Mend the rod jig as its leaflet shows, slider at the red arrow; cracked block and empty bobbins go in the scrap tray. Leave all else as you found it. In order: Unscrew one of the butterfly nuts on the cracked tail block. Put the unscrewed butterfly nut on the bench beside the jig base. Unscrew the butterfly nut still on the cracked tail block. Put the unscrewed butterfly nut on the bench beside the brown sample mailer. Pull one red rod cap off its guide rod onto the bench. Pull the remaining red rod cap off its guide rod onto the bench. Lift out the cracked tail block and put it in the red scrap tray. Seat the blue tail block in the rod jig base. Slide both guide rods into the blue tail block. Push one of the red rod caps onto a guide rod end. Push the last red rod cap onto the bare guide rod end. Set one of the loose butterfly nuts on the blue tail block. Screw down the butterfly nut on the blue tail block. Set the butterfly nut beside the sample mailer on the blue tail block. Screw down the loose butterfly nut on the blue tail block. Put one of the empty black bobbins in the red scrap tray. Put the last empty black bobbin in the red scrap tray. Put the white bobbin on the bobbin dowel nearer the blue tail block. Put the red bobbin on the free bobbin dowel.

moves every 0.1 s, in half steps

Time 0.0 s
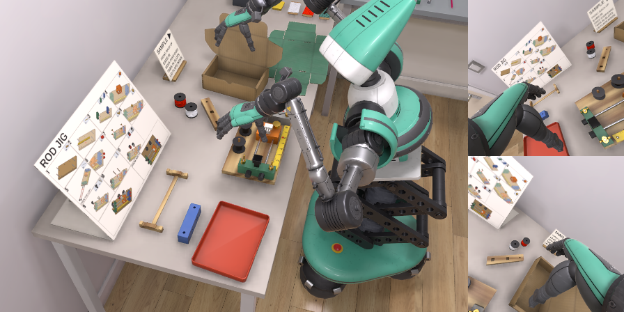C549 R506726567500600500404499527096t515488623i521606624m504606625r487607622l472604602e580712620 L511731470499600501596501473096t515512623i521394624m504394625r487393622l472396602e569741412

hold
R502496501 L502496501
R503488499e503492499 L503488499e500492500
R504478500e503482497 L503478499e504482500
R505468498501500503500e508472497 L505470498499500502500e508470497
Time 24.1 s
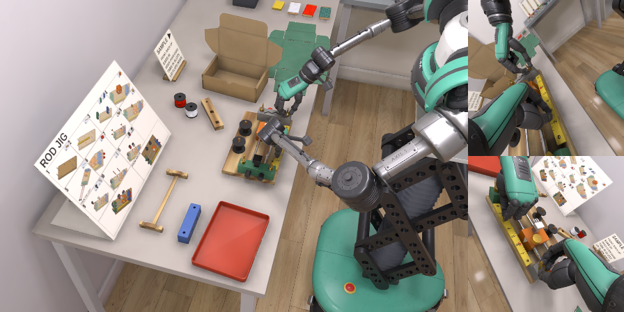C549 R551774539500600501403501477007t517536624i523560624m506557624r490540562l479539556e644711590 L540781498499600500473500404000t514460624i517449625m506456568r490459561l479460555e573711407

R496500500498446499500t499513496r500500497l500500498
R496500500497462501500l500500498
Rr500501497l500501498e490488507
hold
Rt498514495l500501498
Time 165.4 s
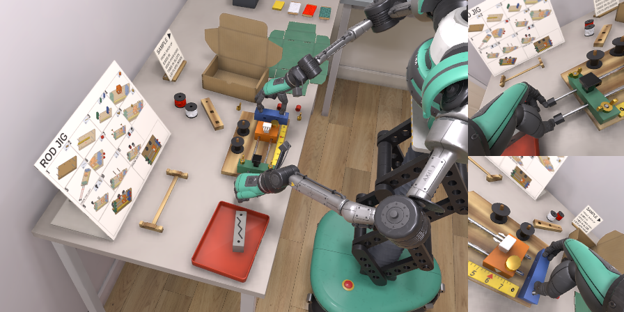C549 R537774542499600500403499526054t515512625i524582626m507581625r490540566l478539560e627711589 L515781458507597525597500476015t515474624i515432625m507456575r490460566l479461559e591706381

L504500526
Rt500495499 L503500519
L502500516
Ri501501499 L500500515
Rt500495500 L500502511
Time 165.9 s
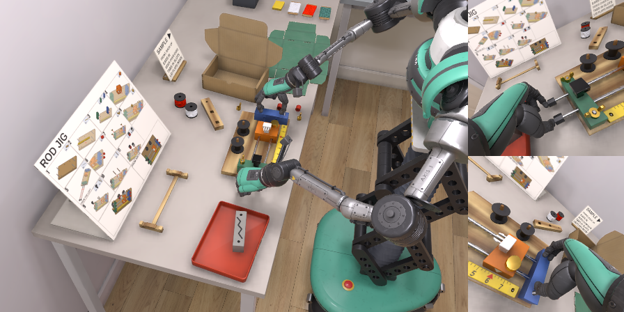C549 R537774542498600500403498526054t515512624i524582625m506581625r490540566l478539560e627711589 L516781463507597525597500475015t515474624i515432625m507456575r490460566l479461559e591709383

hold
Rt500495501m501506501
Rt500495501i499499501 L498500499
L499500502
Rm501506501 L500500511
Rt500494500 L504500521
L504500526
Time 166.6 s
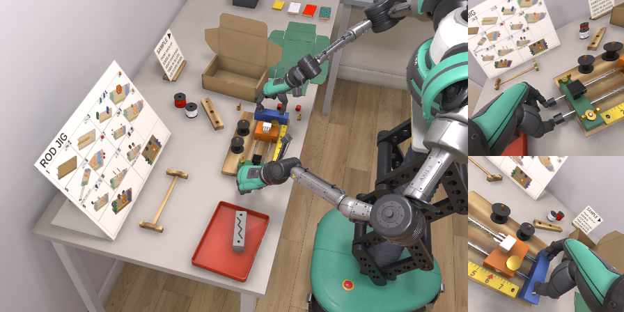C549 R537774542499600500403499526055t515512624i524582626m506582625r490540566l478539560e627711589 L517781466507596525597500476015t515474624i515432625m507456575r490460566l479461559e590710385

L504502526
L505500524
L504500521
Ri500499500m502506501 L502502516
L501502513
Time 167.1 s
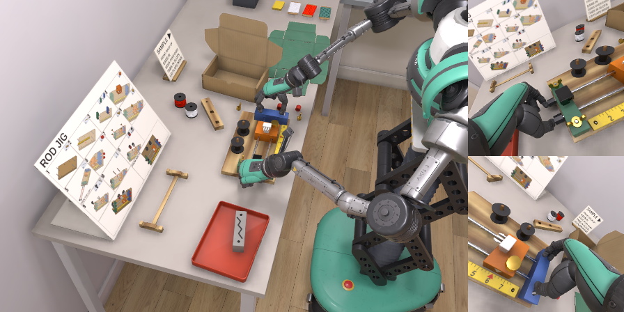C549 R537774542499600500403499526055t515512624i524582626m506582625r490540566l478539560e627711589 L518781471507597525597500476015t515474624i515432625m507456575r490460566l479461559e590712388

Rt500493500
hold
Ri499499499 L499500502
Lt501501500
R504514500m501507501
R508504501499498497500 L498500499500504500500t502501500
R514492508496498498500i500501501 L497500497500510500500
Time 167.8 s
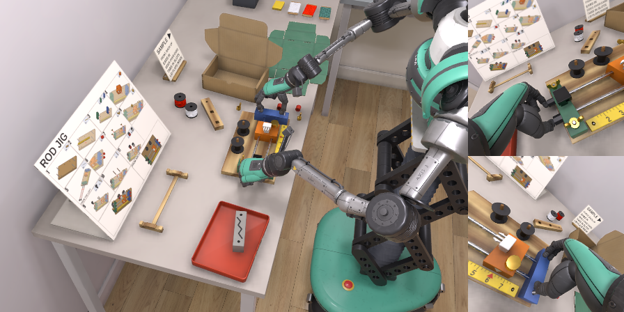C549 R537774542500600500403500526054t516513624i523581625m507583625r490540566l478539560e627711589 L519781472507597525597500474016t514475624i515432625m507456575r490460566l479461559e590712388

R528482521493496501500 L496500494500514500500
R543478532488494501500t498491500m500498500e547466547 L497498492500518500500t500499500
R544482530488494501500t498493500m499495499e544466543 L501496494500516500500
R527486523492496503500t499503500m499494499e531474529 L501496494499510502500
R512494512t500506500e516486514 L500502496500506500500t499500500
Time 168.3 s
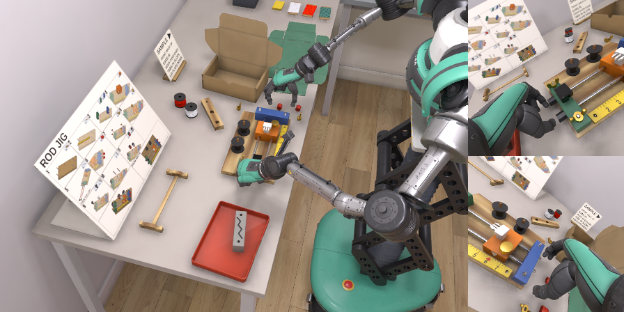C549 R545770548498600493403500522063t515505624i523582626m507584626r490540566l478539560e637704598 L518781471510597524593500463016t516474624i515432625m507456575r490460566l479461559e588709386

Re505496502
hold
hold
hold
hold
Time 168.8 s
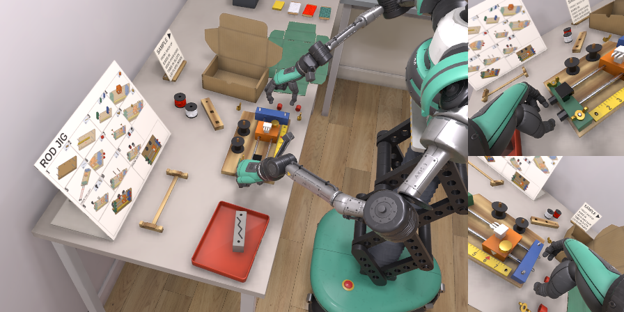C549 R546770549498600492402500522056t515511624i523582626m506582625r490540566l478539560e637704599 L518781470510597524592500461015t515474624i515432625m507456575r490460566l479461559e588709386

L502498501
L504498502
hold
R502498501
hold
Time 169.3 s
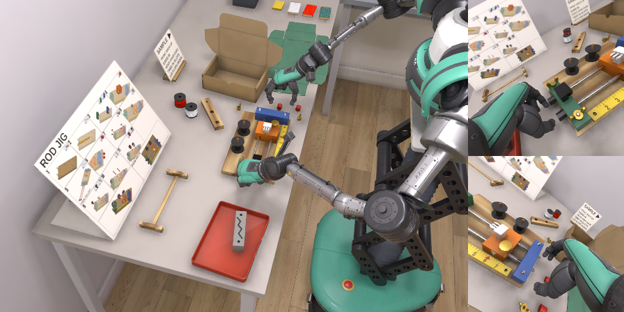C549 R546770549498600492402500522056t515511624i523582626m506582625r490540566l478539560e637704599 L518781471510597524592500461015t515474624i515432625m507456575r490460566l479461559e588709386

hold
Ri500501500m500499500
Rt500495501i499507501m499490497
Rt500486501i496515501m499471480
R500500500t500480499i494519499m499465461
Rt500483498i493515497m500476457
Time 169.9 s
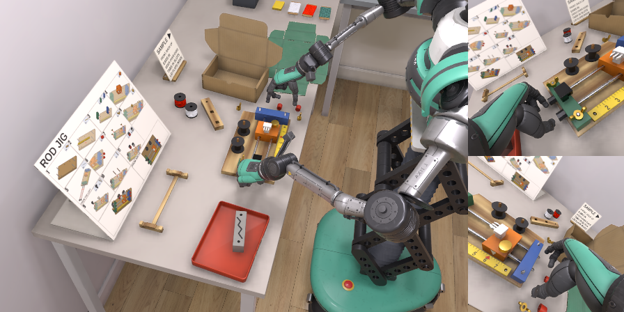C549 R546770549498600492402500522062t515498625i520598626m505553604r490540566l478539560e638704599 L518781471510597524592500461015t515474624i515432625m507456575r490460566l479461559e588709386

Rt500490498i496508498m500491471
Ri498503499m501497491
Rm501499496
hold
hold
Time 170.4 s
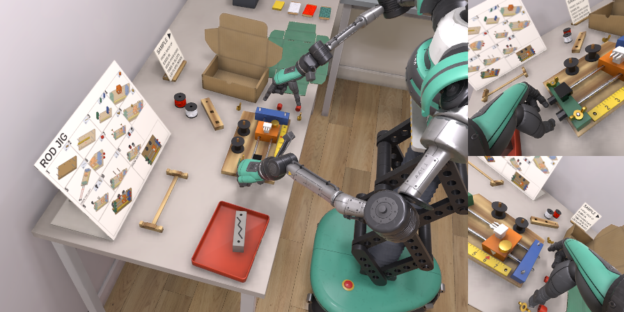C549 R546770549498600492402500522071t515488623i516606624m506543575r490540566l478539560e638704599 L518781471510597524592500461015t515474624i515432625m507456575r490460566l479461559e588709386

R508504506498498499500t500510501i499495501
R516510514496498500500t500515501i499490501
R524514519493498501500t500515501i500488501
R527516523491496500500t500512500i500487500
R532520527490496502500t500513500i500487500
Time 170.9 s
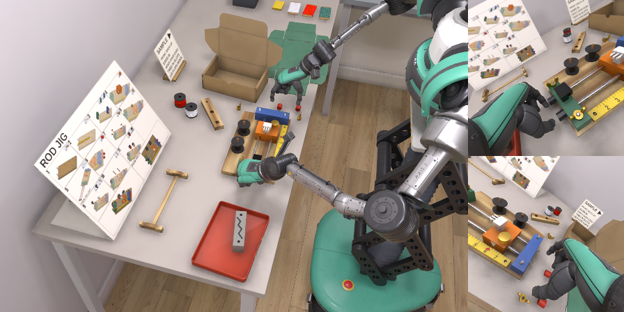C549 R550772552498599487402500520048t515505624i515591625m506543575r490540566l478539560e643701601 L518781471510597524592500461015t515474624i515432625m507456575r490460566l479461559e588709386

R537524531490496502500t500514500i500487500
R538524532490496502500t500513500i500487500
R537522531490496502500t500510500i500488500
R532520527491496500500t500498500i500499500
R527516523491496500500t501504499i501494499m500500499r500500499l501500499
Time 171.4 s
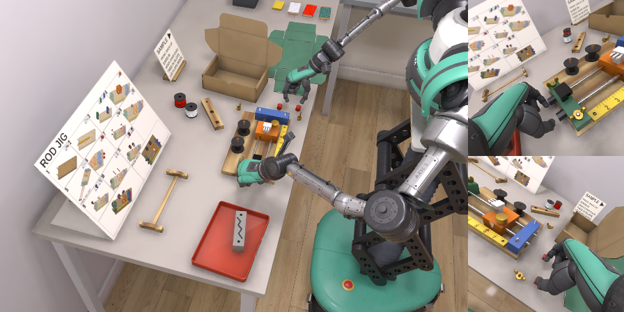C549 R560778560496598478401500516023t515521625i515574625m506543574r490540566l478539560e652696605 L518781471510597524592500461015t515474624i515432625m507456575r490460566l479461559e588709386

R523514517493496501500t500500499i500498500m500501500r500501500l501500500
R517510512496498500500t500504500i500496500r500501500
R509506508t499503501i499497501r500500501
hold
Rt501507499i501492499m500500499r500500499l500500499
